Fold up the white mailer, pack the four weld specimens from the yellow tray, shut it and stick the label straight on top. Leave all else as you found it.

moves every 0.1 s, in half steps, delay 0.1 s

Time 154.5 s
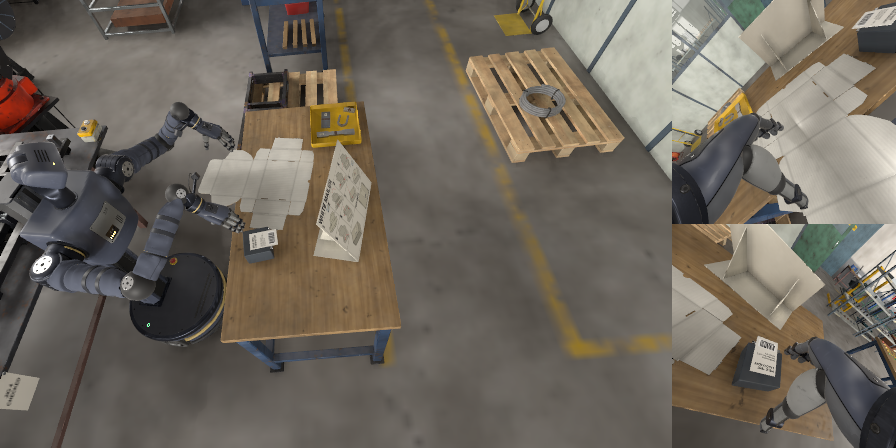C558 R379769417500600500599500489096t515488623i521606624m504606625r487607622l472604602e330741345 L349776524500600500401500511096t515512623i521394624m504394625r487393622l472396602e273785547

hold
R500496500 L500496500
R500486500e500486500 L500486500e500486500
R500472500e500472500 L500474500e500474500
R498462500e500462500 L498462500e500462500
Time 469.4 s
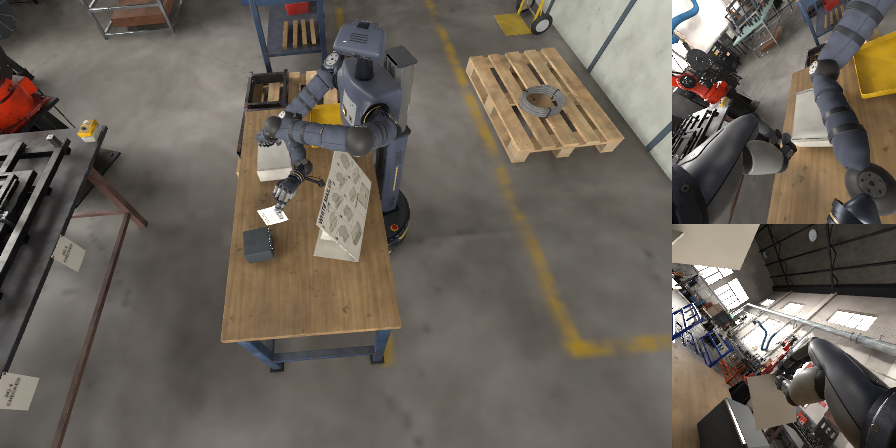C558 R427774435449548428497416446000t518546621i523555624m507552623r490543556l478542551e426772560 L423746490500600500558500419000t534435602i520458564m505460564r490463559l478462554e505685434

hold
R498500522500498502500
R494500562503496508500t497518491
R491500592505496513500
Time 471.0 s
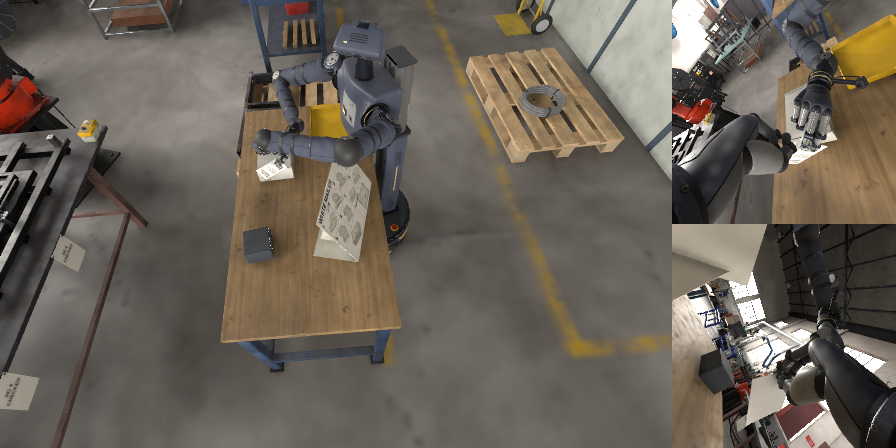C558 R420775503446540426530427439000t516548620i525553624m505552624r490543556l478542551e418762634 L416760488500600500536500407000t534435602i520458564m505460564r490463559l478462554e490699433

R490510598505494513500 L482596542500512500500
R490512598505494511500 L487594551500504502500
R488510597505496513500e561454591 L490594555
R489516593505496513500e557444578 L494572544
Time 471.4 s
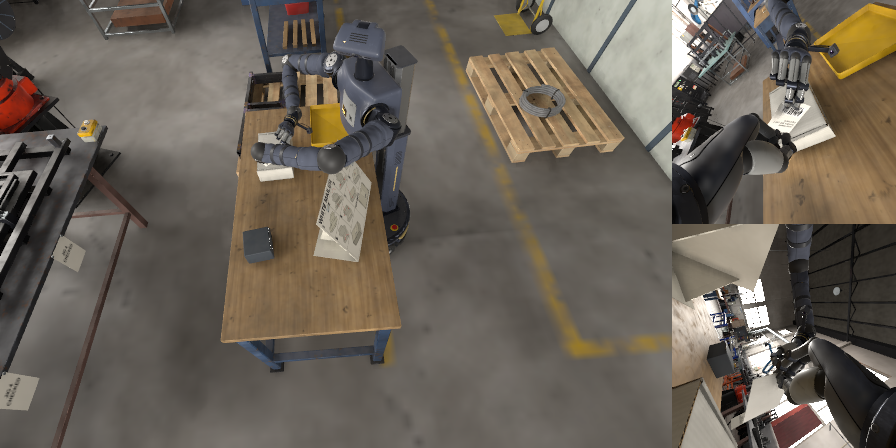C558 R418777522445538425537431438000t516548620i525553624m506552624r490543556l478542551e428757651 L412779496500600500527500404000t534435602i520458564m505460564r490463559l478462554e481707436

R489526591505494511500 L498532522
R491530569505494509500 L500506504
R499530534i494481490m498482488
R499524508 L500500498500500500500
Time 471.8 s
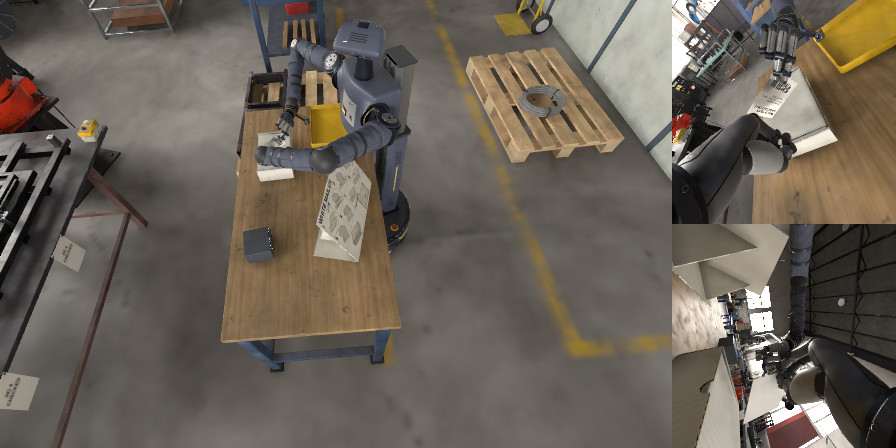C558 R416781541445536425545437437000t516548620i525553624m506552624r490543556l478542551e439746665 L411788502500600500527500404000t534435602i520458564m505460564r490463559l478462554e476711439

Rt499519490i495484492m498485491
Rt499514494i497485493m499488493
Rt499514493
Rt499515493m499489493
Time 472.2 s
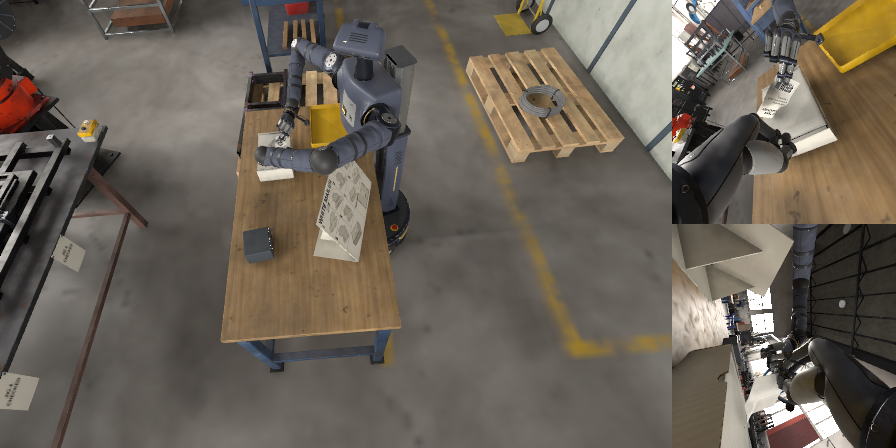C558 R416784542445536425546437437000t515547621i523554624m505551624r490543556l478542551e439747665 L411788502500600500527500404000t534435602i520458564m505460564r490463559l478462554e476711439

hold
hold
hold
R500502500e496496498 Le498494502
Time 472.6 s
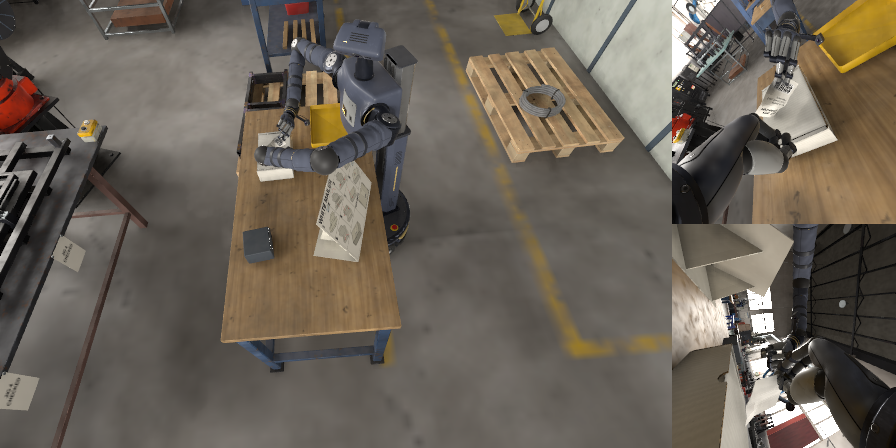C558 R416784542445536425546437437000t514547621i523553624m504551624r490543556l478542551e439747665 L411788502500600500527500404000t534435602i520458564m505460564r490463559l478462554e476711439

Re495490493 Le496490502
Re495488493 L500502500e494490499
Re495486491 Le494490499
Re493482491 Le492486501
